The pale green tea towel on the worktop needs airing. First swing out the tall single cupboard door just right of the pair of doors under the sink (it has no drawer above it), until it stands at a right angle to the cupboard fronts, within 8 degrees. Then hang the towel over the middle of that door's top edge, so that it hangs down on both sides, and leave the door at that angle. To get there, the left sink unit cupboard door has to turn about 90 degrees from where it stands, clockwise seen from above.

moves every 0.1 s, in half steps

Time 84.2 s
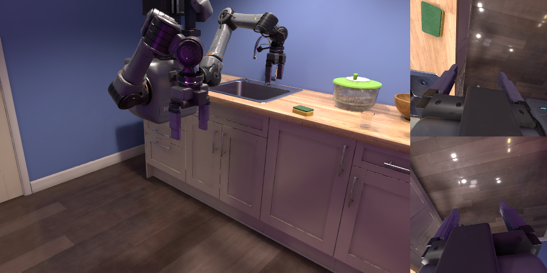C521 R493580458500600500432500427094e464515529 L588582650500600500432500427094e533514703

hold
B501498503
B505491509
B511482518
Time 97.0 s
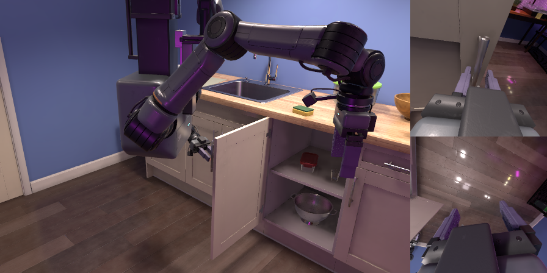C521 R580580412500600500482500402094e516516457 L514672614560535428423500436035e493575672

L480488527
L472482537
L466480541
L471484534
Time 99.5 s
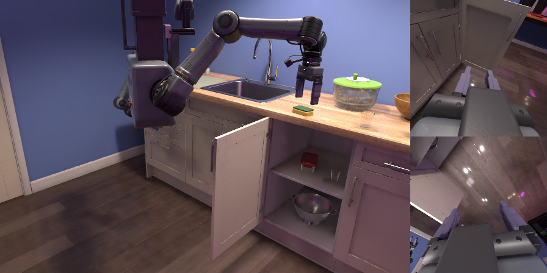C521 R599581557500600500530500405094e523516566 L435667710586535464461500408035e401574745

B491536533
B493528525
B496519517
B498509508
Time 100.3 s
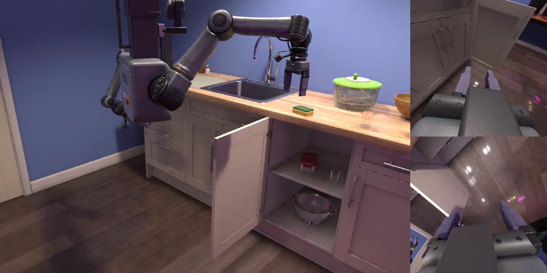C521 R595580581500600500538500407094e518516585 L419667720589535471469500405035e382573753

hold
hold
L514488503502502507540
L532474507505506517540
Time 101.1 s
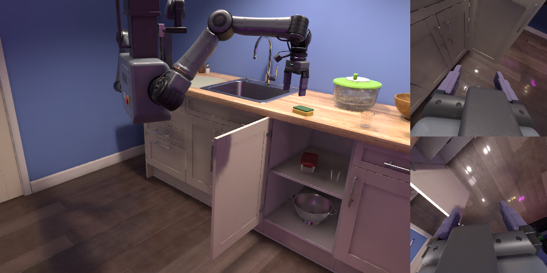C521 R595580582500600500538500408094e518516585 L432656724577556469463499407084e387539744

L563440533511502534500
L561442536512500532500
L545458529508498524500
L527474520505496515500
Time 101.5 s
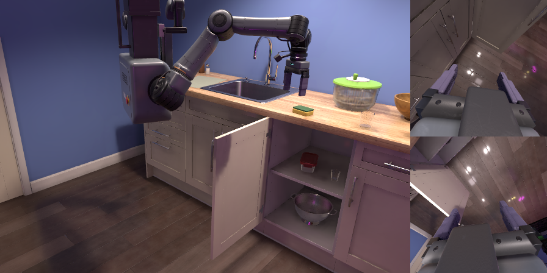C521 R595580582500600500538500408094e518516585 L445644731561575474463497407093e400517730

L517482517504496508500e484480467
L519484517504496508500e422498458
L519482517503496510500e391514455
L519478519505496510500e415516464
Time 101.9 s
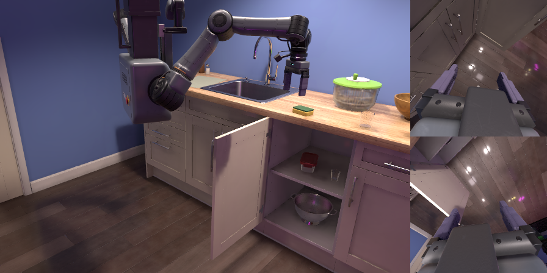C521 R595580582500600500538500408094e518516585 L449640735556580478467497406093e387516721

L529468533507492515500e446514473
L543454553510484520500e464512483
L548446568511478523500e477516500
L546448573509476522500e488524521
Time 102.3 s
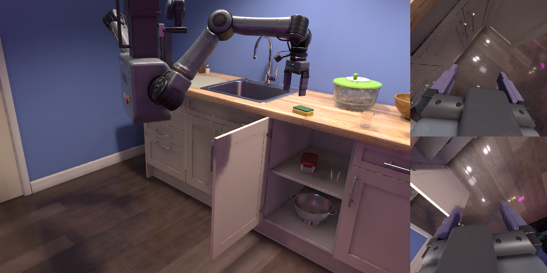C521 R595580582500600500538500408094e518515585 L457631746546588489478499402093e378519718

L542450578508472520500e495532539
L537454581507468517500e504538550
L532458583505468515500e512540557
L527462581504468514500e525534555
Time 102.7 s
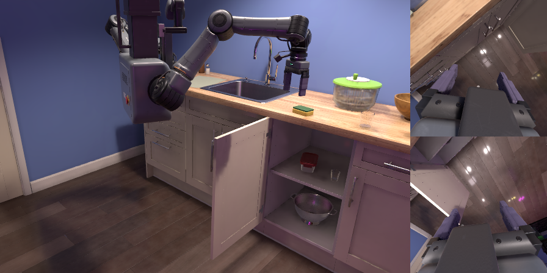C521 R595580582500600500538500408094e518515585 L465620764535594502501502400093e378527728

L520468581502466511500e540512542
L516472580501464509500
L515474579501464509500
L510476580499466508500
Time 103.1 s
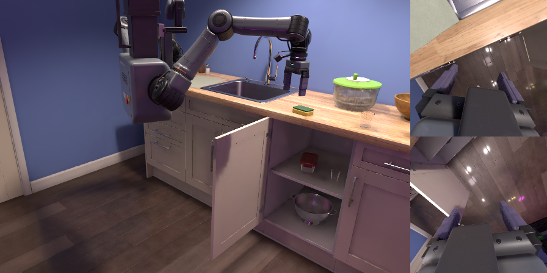C521 R595580582500600500538500408094e518515585 L469613782526596511528504404093e388528736

L508478579497466508500
L506480579498466506500
L503482577496464505500
L501482577496464505500
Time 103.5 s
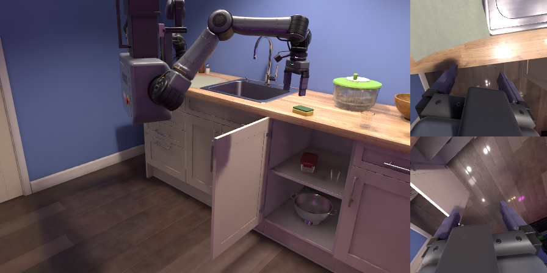C521 R595580582500600500538500408094e518515585 L470609799518597514552503415093e401527740

L499484576496466505500
L498486573494466504500
L498488571492466504500
L496490571492468506500
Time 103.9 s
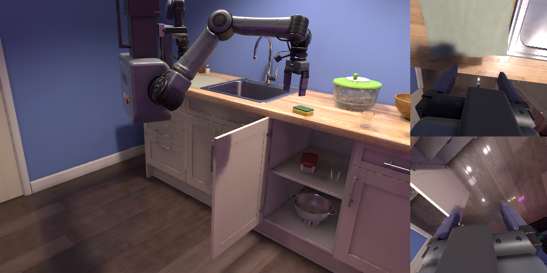C521 R595580582500600500538500408094e518515585 L470605816511599512573501431093e417528744

L497492558494474504500
L496494541497480503500
L496496524497488501500
L499500510500496500500
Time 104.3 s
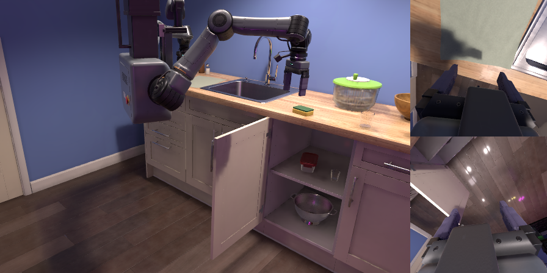C521 R595580582500600500538500408094e518515585 L469604825507599509583500444093e431532747

hold
hold
L503522503500496500500
L504548508500492500500
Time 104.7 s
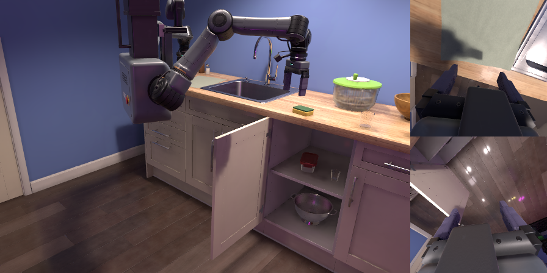C521 R595580582500600500538500408094e518515585 L469606826507599510583500445093e431533748

L505572510500490500500
L508584513500488500500
L507578511500490500500
L506564508
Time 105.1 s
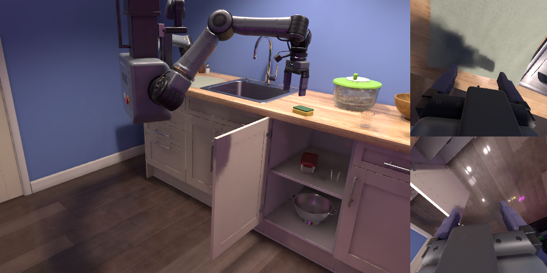C521 R595580582500600500538500408094e518515585 L471623828505599510588500452093e431542753

L504546506
L501530504501500498496
L501514503
L500508500500502500490
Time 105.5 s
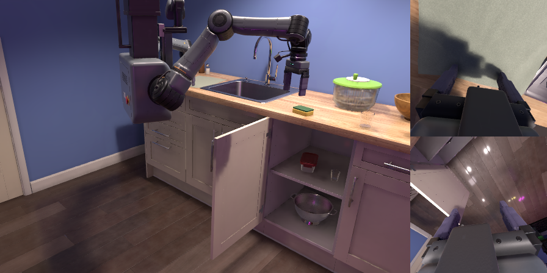C521 R595580582500600500538500408094e518515585 L471629830506599510588500452093e431545754

L499508497500504500490
L499506497500504500490
L499506497500502500490
L498506499498502499490
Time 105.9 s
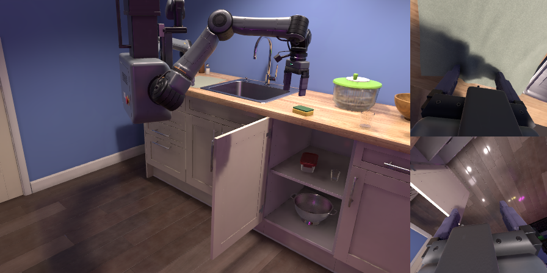C521 R595581582500600500538500408094e518515585 L472629830506599511587500450083e431545754

L498506499498504499490
L499506497500504500500
hold
L499506497500504500500
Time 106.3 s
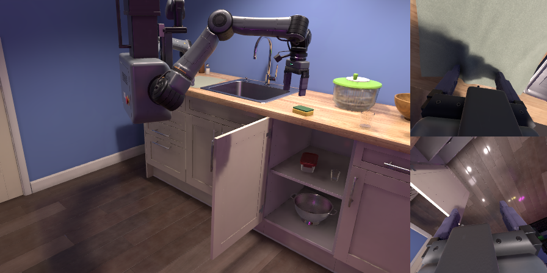C521 R595580582500600500538500408094e518515585 L472629830506599510586500449083e431545754

hold
hold
L496506499500504500490
L499506497500504500490
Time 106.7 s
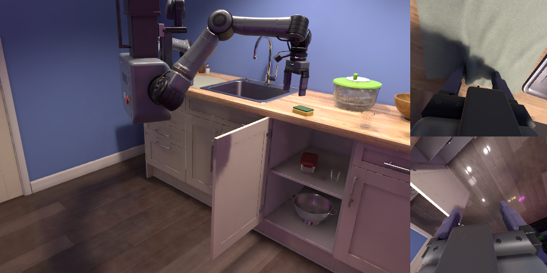C521 R595580582500600500538500408094e518515585 L472629830506599510585500447064e431545754

L499506497498502499490
L499506497498500499490
L499506497500500500490
L499506497500500500490
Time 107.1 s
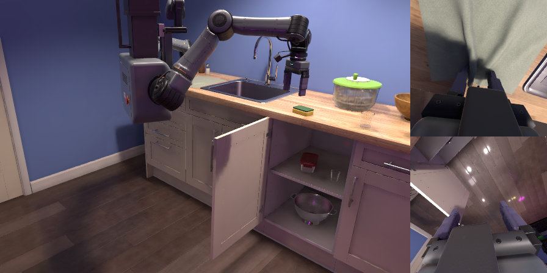C521 R595580582500600500538500408094e518515585 L472629830506599510584500446044e431545754

L499506497498500499490
L499506497498500499490
L499506497500500500490
L499506497500500500490
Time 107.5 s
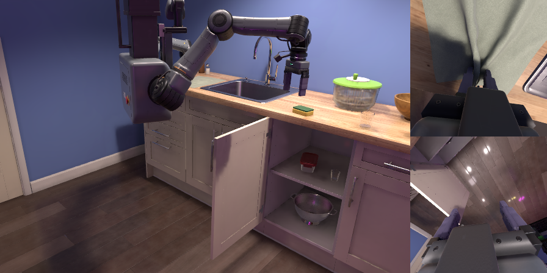C521 R595580582500600500538500408094e518515585 L471629830506599510584500446025e431545754

L499506497498500499490
L499506497498500499490
L499506496500502500493
L499506496500502500493
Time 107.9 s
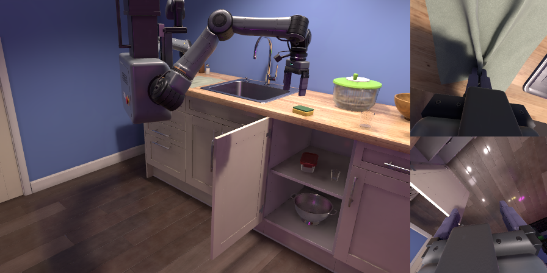C521 R595580582500600500538500408094e518515585 L471629830506599510584500446008e431545754

hold
L499504497
L498492495e498490495
L494474494e495478490
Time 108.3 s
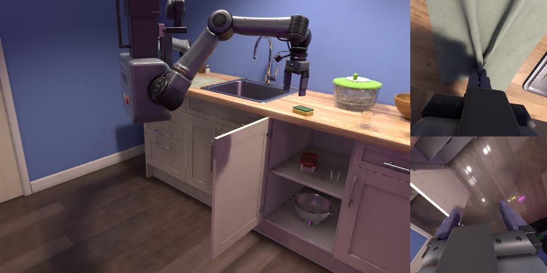C521 R595580582500600500538500408094e518515585 L471628829506599510584500446007e431544754

L491454490
L486438485
L480430474
L472428465
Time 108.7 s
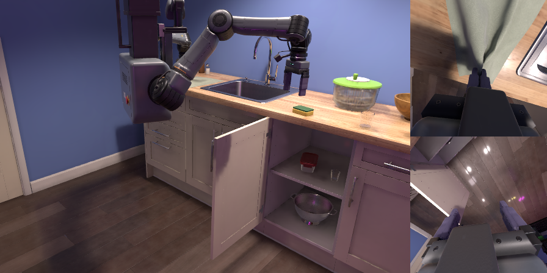C521 R595580582500600500538500408094e518515585 L467614824507599510584500446007e426536750

L470438460494502498500
L472450460487506493500
L476466466486508493500
L483478477489506496500
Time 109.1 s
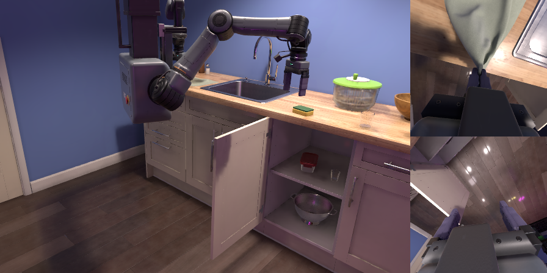C521 R595580582500600500538500408094e518515585 L462604816511599502581492442007e418530746

L492490487492504497500
hold
hold
hold
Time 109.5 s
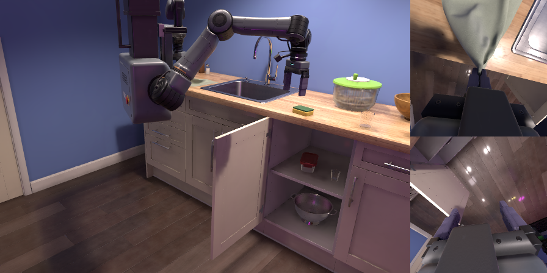C521 R595580582500600500538500408094e518515585 L461603815512599500581490442007e417529745

L500500500
L495496496498502499500
L488488485493506495500
L479476469486510491500
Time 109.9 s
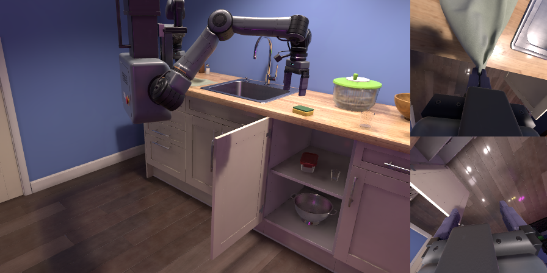C521 R595580582500600500538500408094e518515585 L460602814514599497579488440007e416529745

L470466451479514486500
L468462440476516485500
L472466429476518483500
L478470418477520481500
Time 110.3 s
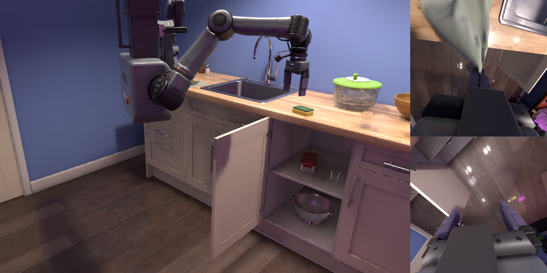C521 R595580582500600500538500408094e518515585 L453594799525594477567466434007e408525741

L485478410475520481500
L493484406478520479500
L497488399478520478500e430502475
L503490395480522478500
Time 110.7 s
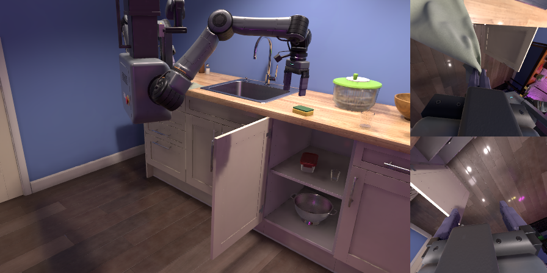C521 R595580582500600500538500408094e518515585 L452590778535584458550446432005e394524735

L510494393480522478495
L520500395483522477500e420546493
L533508399486520478500e424566505
L545514403486520478500e437586522
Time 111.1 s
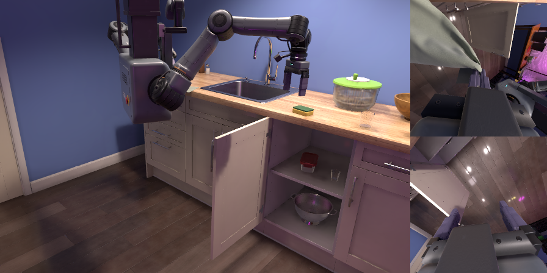C521 R595580582500600500538500408094e518515585 L456590758539574445531433433004e377534734

L556518412489518477500e456600533
L563520416493518478500
L565520417495518479500
L565520419495516479500
